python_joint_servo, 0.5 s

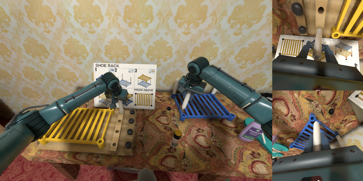R joints 69 32 -60 77 54 -98 70, 595 -238 170, 22 -13 -97, 56 83 1, 22. L joints 60 28 -60 85 49 -83 38, 588 137 114, 37 -6 -93, 17 99 0, 46. Torso joints 121. Base. Camera 116 7 563, 80 6 -60, 8 -100 0
right.servo_j([1.207, 0.555, -1.044, 1.351, 0.946, -1.713, 1.218])
right.gripper.move(0.022)
left.servo_j([1.042, 0.482, -1.054, 1.483, 0.847, -1.452, 0.656])
left.gripper.move(0.046)
torso.move(0.121)
base.move(0.000, 0.000, 0.000)

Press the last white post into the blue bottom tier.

right.gripper.move(0.001)
left.servo_j([1.022, 0.467, -1.062, 1.440, 0.828, -1.410, 0.641])
